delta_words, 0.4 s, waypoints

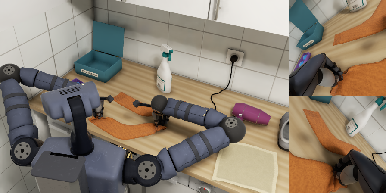R 70 965 1073, -1 100 -3, 16 3 99, 0, tips 15 39 123, 21 50 125, 5 47 125, -13 47 121, -28 49 109. L -210 964 1127, 0 100 -4, -16 -4 -99, 0, tips 15 -38 125, 22 -50 126, 5 -48 126, -12 -47 122, -27 -49 109. Base. Camera 980, 1 60 80, 100 -1 0

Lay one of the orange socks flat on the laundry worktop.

R right 11 up 35 away 6 tipaway 0 open 1t505534481i497480490m501490494r500500500l500501500 L right 11 up 34 away 7 tipaway 1t505461478i496522489m500512493r500500500l500500500 B500500500
